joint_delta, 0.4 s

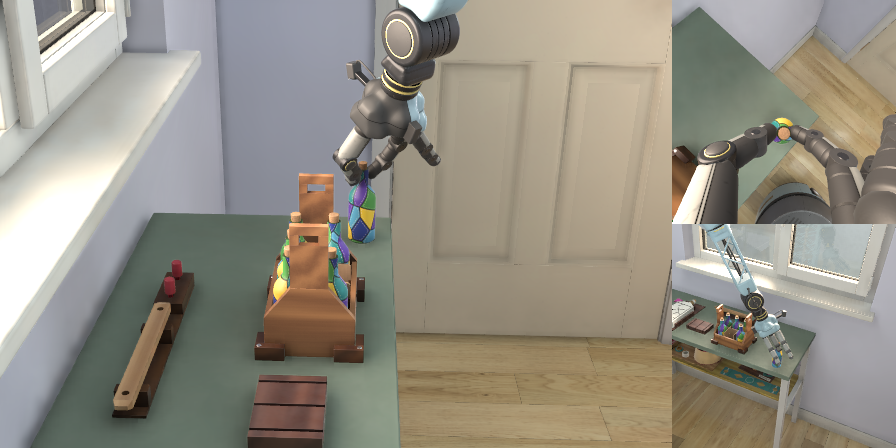R joints 27 47 -12 110 12 -2 93, 629 -463 125, 27 -36 -89, -75 -66 4, 15, tips 0 -21 176, 30 124 157, 0 17 179, -30 122 159. Torso joints 583. Base. Camera 605 906 670, 5 -90 -42, -100 -5 1

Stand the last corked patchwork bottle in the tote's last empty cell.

R498491497502501507499485t500520491i500491507m500469484r500491507 B500500500
